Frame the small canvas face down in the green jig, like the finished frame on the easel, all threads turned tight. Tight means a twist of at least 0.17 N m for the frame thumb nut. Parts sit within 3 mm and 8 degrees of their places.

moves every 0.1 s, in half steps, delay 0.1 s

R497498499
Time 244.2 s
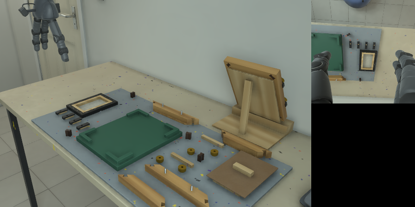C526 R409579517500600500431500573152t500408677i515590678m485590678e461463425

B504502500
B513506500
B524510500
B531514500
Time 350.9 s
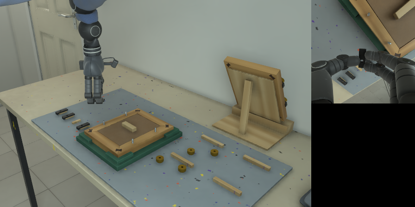C526 R447626514499600500492500400008t500482659i515513660m485513661e491495426

R587504489500576500500
R584516488500574500500
R576528491499566498500
R551534495501548497500
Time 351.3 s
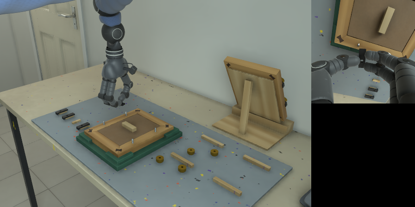C526 R468630511499600500436500423008t500482659i515513660m485513661e498502415

R524534497501528497500
R506520499
hold
hold
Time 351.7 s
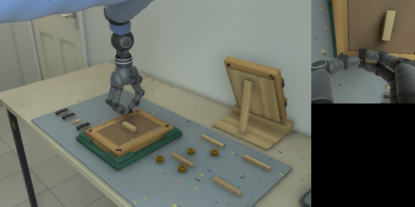C526 R471635511500600500427500432008t500482659i515513660m485513661e499506414

R497496499500500500500
hold
hold
R496502500501498502500
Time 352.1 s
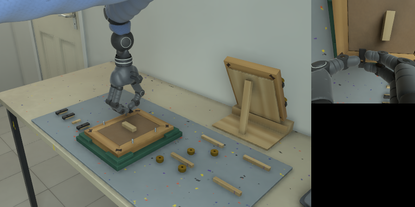C526 R471635511500600500427500432008t500482659i515513660m485513661e499506414

hold
R494502499501498502500
R496502500
R497508499
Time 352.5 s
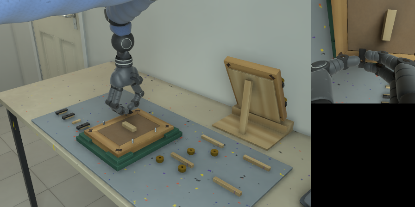C526 R471636511499600501428500431008t500482659i515513660m485513661e499507414

R497508499
R497510499
R498508501
R498508501
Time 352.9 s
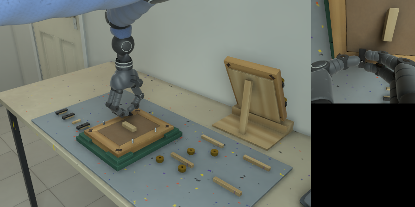C526 R471638510499600501428500431008t500482659i515513660m485513661e499508414

R497508499
R497506499
hold
hold
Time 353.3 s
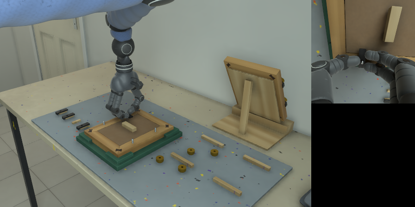C526 R471640511499600501428500431008t500482659i515513660m485513661e499510414

hold
R498498501t500503498i500498499m500497498
R498500501t500501500i500499500m500499500
R497498499t500498500i500501500m500501500e500498500
R497494499t500497500i500503500m500503500
R497488499t500495500i500506500m500505500
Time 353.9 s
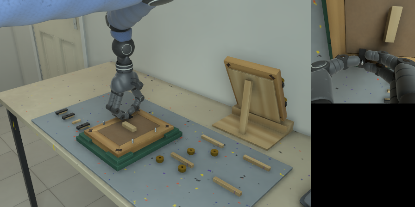C526 R471640510499600501428500431010t500481659i515513660m485513661e499509414

R496482500500498500500t500494500i500509500m500510500
R480474498500482500500t500496500
R461472498499462498500
R444478497499444498500
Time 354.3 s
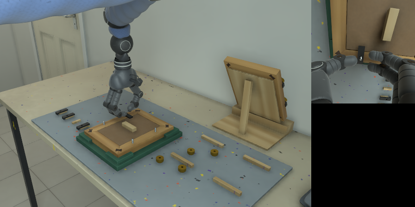C526 R467636510499600501438500422025t500475659i515522660m485523661e498505415

R433490494499432498500e487476524
R430496493500426500500t500501500e483474529
R429496494500426500500e483478529
R430498493499426498500
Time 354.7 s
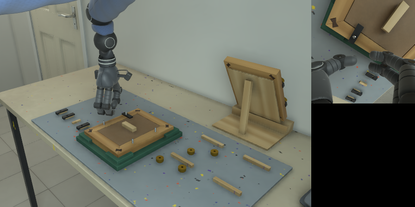C526 R453635509500600500485500401025t500475659i515523660m485523661e495500421

R430500493499426498500
R429504494500428500500
R429512494498428501500e477492540
R434524496500430500500e479498539
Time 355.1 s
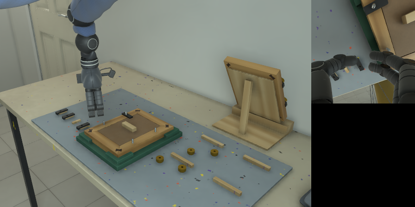C526 R439636508500600500538500408025t500476659i515523660m485524661e490496429

R441536496500436500500e481508538
R460538496500456500500e487522529
R479534496500474500500e494524518
R492520498
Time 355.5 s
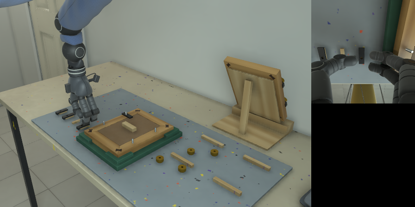C526 R431644507501600500568500426025t500476659i515523660m485524661e487499435

R497506499
R498498501500500500500
hold
hold
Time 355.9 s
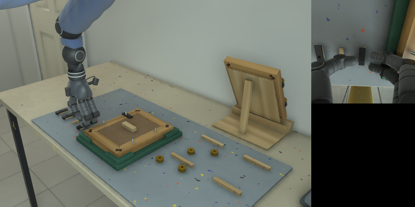C526 R430645507500600500569500427025t500476659i515523660m485524661e487499436

R497506499
R494516499500502500500
R496518500
R497512499
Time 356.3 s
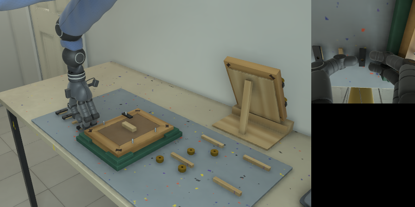C526 R430648507500600500568500427025t500476659i515523660m485524661e487501436

R497504499
hold
hold
Rt500505500i500495500m500494499
hold
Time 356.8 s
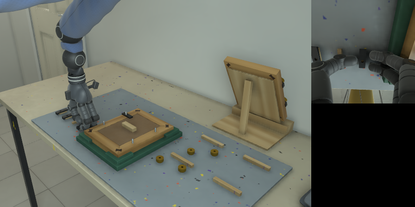C526 R430649507500600500568500427024t500476659i515523660m485523661e487502436

Rt500504500i500495500m500494500
Rt500503500i500495500m500495500
Rt500503500i500495500m500495500
Rt500503500i500495500m500495500
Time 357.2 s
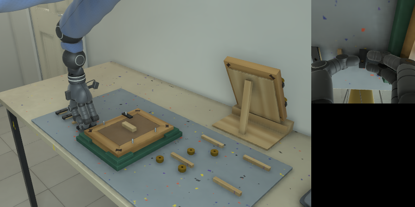C526 R430649507500600500568500427012t500481659i515516660m485516660e487502436

Rt500504500i500495500m500495500
Rt500500499i500500499m500499499
Rt500502498i500498499m500498499
Rt500504497i500497498m500497498
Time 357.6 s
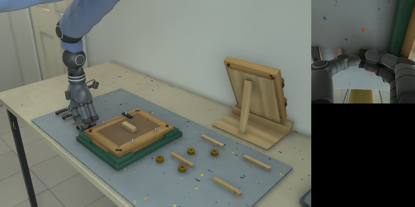C526 R430649507500600500568500427009t500482659i515513660m485513661e487502436

Rt500505497m500496498
hold
R497494499t500506497i500495498m500495498
R497488499
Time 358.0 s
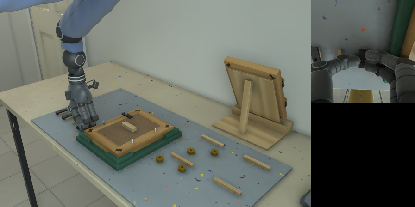C526 R430649507500600500568500427008t500482659i515513660m485513660e487502436

R500462500500510500500
R501426497500526500500
R509412492500544500500
R523424484500560500500e518466454
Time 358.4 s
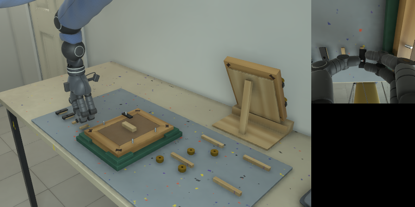C526 R431636506500600500554500416008t500482659i515513660m485513661e489495431

R531450478500570500500e519484455
R538470477500574500500e525500452
R538486477500574500500e526512454
R539494476500574500500
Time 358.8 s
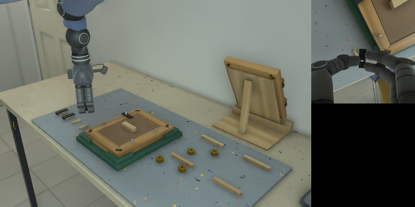C526 R439629501500600501504501400008t500482659i515513660m485513661e493494421

R538498474500574500500
R538500474500572500500
R538506474499570498500e519520462
R536514478499568498500e519522465
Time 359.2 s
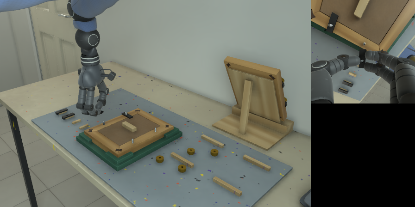C526 R448630496500600501453501412008t500482659i515513660m485513661e498498412

R527522483500558500500
R517526490500540500500
R506520494499520498500
R499508498
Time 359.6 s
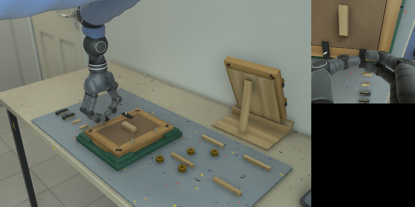C526 R453635493500600500428500431008t500482659i515513660m485513661e501503408

hold
R497496499500500500500
hold
R499498498501500502500
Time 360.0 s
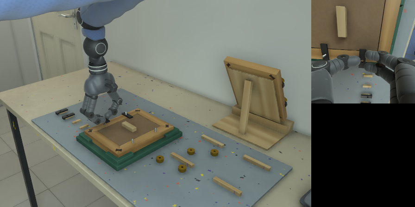C526 R453635493501600500427500431008t500482659i515513660m485513661e500503408

R500500500502500503500
R499500498505500504500
R499502498
R497504499
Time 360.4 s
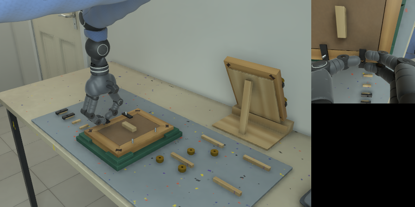C526 R453636493498600502427500431008t500482659i515513660m485513661e502504406

R497506502
R497508502
R497510499
R497510499
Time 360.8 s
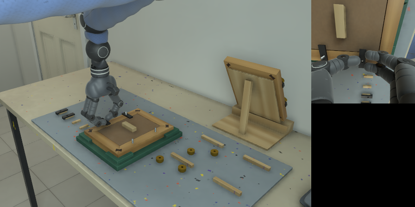C526 R453638493498600502427500431008t500482659i515513660m485513661e502506405

R497510499
R497508499
R497504499
hold
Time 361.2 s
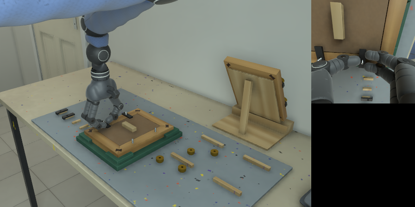C526 R453640493498600502427500431008t500482659i515513660m485513661e502508406

hold
R497498499t500505498i500496499m500496498
R497500499t500502499i500499499m500498499
Rt500499500i500501500m500501500
R498494501t500498500i500502500m500502500
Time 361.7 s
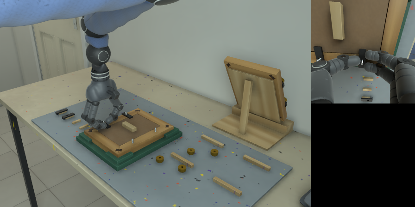C526 R453640493498600502427500431008t500482659i515513661m485513661e502508406

R497488502t500496500i500504500m500504500
R491482505500506500500t500492500i500509500m500510500
R470482521497528499500t500495500m500508500e490496530
R449484539497552499500t500497500e481502554
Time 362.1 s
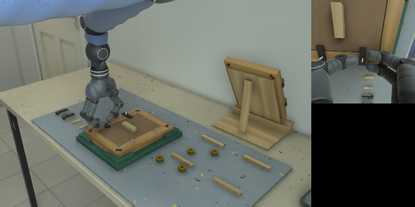C526 R452638494498600502425500434021t500476659i515519660m485520661e502507406

R434490552499564498500t500500499
R428494556499568498500
R428496556500570500500
R430498554500572500500e467526572
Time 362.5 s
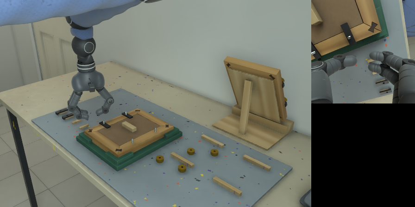C526 R437636506500600501402500482025t500475658i515523661m485523661e495510423

R429498553500572500500e460504576
R430498554500570500500e451488581
R430500554500570500500e451496577
R430506554498570501500e449490574
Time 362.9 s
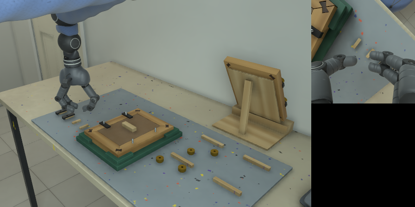C526 R423637518501600500406500533025t500475658i515523661m485523661e485510440

R433518551500568500500e452504567
R442528547500562500500e458532558
R461536528500542500500e479546534
R481532514501524502500e491536515
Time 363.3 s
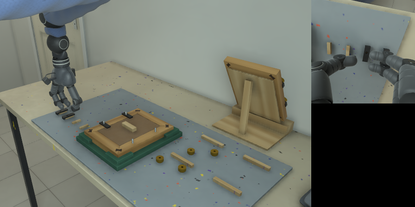C526 R411643527500600499428501570025t500475658i515523661m485523661e476514453

R492520502e496524505
R497504499502502499500
hold
hold
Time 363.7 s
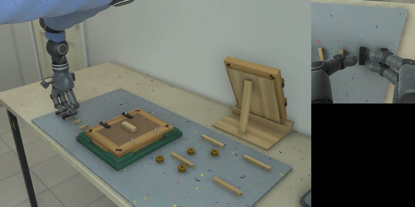C526 R410645527500600500431500573025t500475658i515523661m485523661e476516454

R498508501
R500516500
R499518498
R497512499
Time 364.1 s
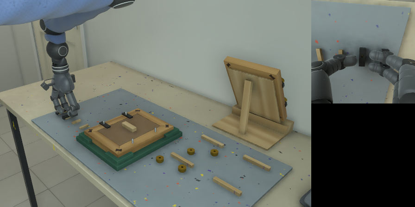C526 R410648527500600500431500572025t500475658i515523661m485523661e476517454

hold
hold
hold
Rt500506500i500494499m500494499
hold
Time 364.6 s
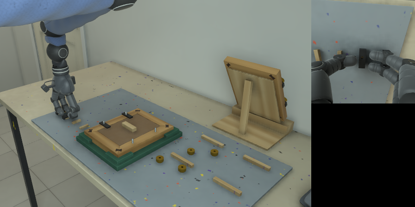C526 R410649527500600500431500572022t500477658i515522660m485522661e476519454

Rm500494499
Rt500503500i500495500m500495500
Ri500495500m500495500
Rt500503500i500495500m500495500
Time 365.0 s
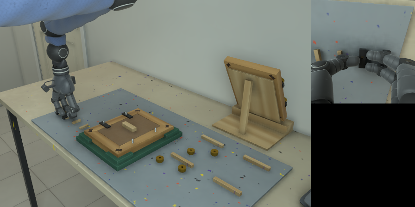C526 R410649527500600500431500572010t500482659i515515660m485515660e476519454

Rt500504500i500495500m500495500
Rt500500499i500500499m500500499
Rt500502498i500499499m500498499
Rt500504497i500497498m500497498
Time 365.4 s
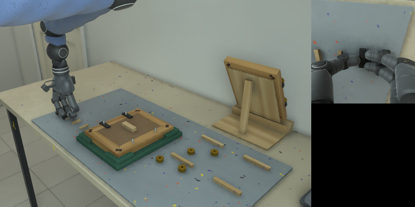C526 R410649527500600500431500572009t500482659i515513660m485513660e476519454

R497494499
R497486499t500506497i500496498m500496498
R502460496500496500500
R508420490500488500500m500495498
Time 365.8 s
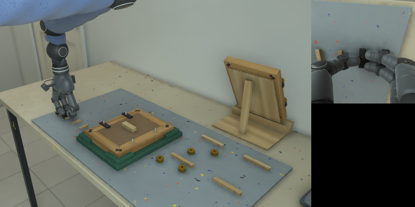C526 R411646527500600500430500572009t500482659i515513660m485513660e476516453

R524398474500476500500e528426457
R548406452500462500500e537420438
R571436433498452501500e551436415
R584466423498446501500e555458406
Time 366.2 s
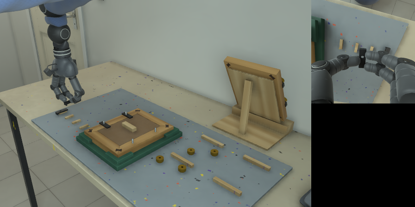C526 R418629520500600501417500556008t500482659i515513660m485513660e481504445

R590488417498442501500e553472402
R590496417497440499500
R590498417499440498500
R588498418499442498500e542486397
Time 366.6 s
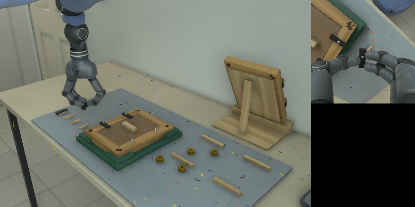C526 R438626503500600500401500516008t500482659i515513660m485513660e493496424

R589498415500442500500e536482394
R590498417499442498500e531482394
R589498415497440499500e529488393
R588498418497440499500e524490394
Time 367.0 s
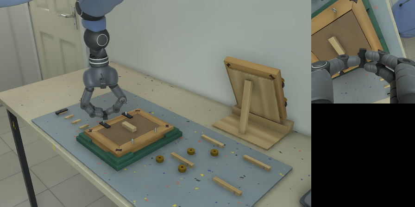C526 R460626482500600500405500468008t500482659i515513660m485513660e502491395

R586508422499444498500e520498399
R581524425499446498500e517510410
R562534441499458498500e512516436
R534538467499474498500e508520471
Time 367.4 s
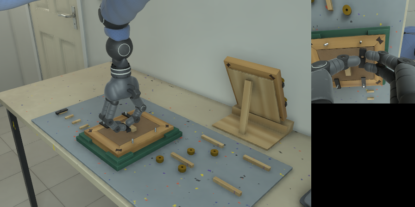C526 R477631467499600500423500436008t500482659i515513660m485513660e506492376

R512528488499488498500e505518492
R501512497e503512498
Re502506496
R496496500
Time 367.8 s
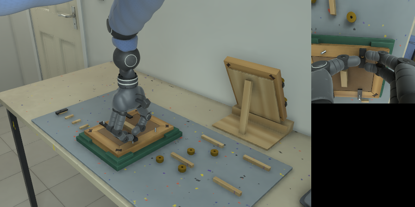C526 R479635465500600500427500432008t500482659i515513660m485513660e506494376

hold
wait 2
R498498501
R498500501500498500500
R498502501
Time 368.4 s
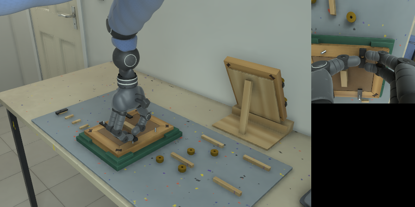C526 R479635465500600500427500432008t500482659i515513660m485513660e506494376

R497502499
R497504499
R497508499
R498510501
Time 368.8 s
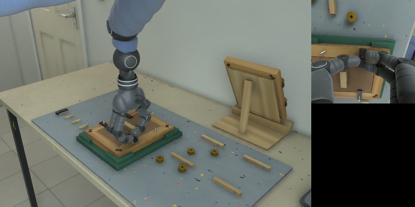C526 R479637465500600500428500431008t500482659i515513660m485513660e506495376

R498510501
R498508501
R497508499e503520498
R496506500e504522495
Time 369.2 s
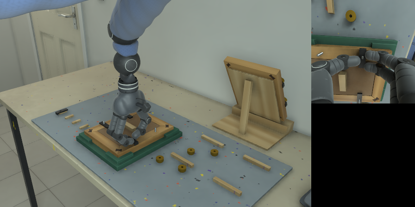C526 R479639466500600500428500431008t500482659i515513660m485513660e507498377

Re502514496
hold
hold
R497498499
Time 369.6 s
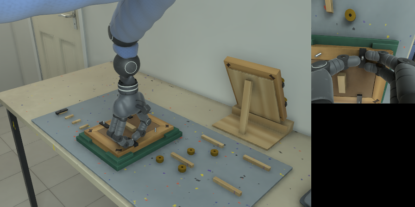C526 R479640466500600500428500431008t500482659i515513660m485513660e507499376

Rt500503498i500498499m500497498
R498500501t500501500i500499500m500499500
Rt500499500i500501500m500501500
R497498499t500497500i500503500m500503500
R497492499t500495500i500505500m500505500
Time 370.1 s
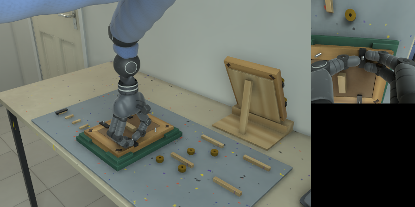C526 R479641466500600500428500431010t500481659i515514660m485514660e507499376

R497484499t500493500i500509500m500509500
R486474511500508500500t500496500i500507500
R460462534500524500500
R435460559499536498500
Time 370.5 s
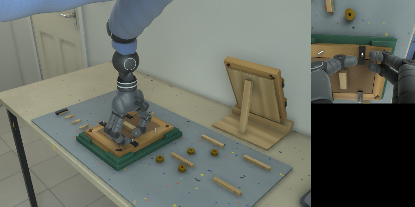C526 R477637467500600500425500434024t500476659i515522660m485522660e507498376

R419474575499544498500e486498588
R411488580500548500500e482506598
R409496581500550500500e478514602
R410498579500550500500e476520599
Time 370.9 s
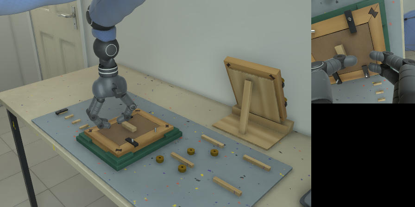C526 R458633485500600500406500467025t500475659i515523660m485523660e502497400

R413498579500550500500e472522597
R411496580503548501500e467520595
R410498579503548501500
R411498580500550500500
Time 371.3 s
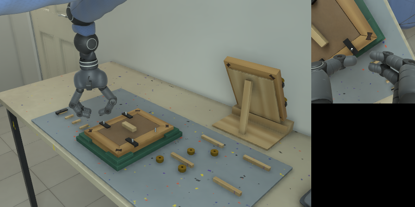C526 R440633502500600500400500502025t500475659i515523660m485523660e495501421

R411500580500550500500
R411498580502550499500e452526590
R412498578502550499500e445518590
R411498580503548501500e433492593
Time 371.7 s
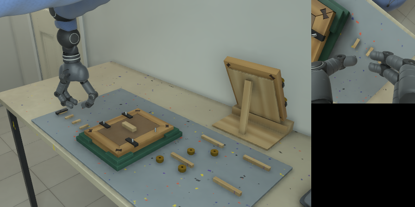C526 R421633519500600499408501538025t500475659i515523660m485523660e484506442

R411504580503548501500e429494591
R417518574502546499500e434520583
R428544563500542500500e447552567
R451556546501530502500
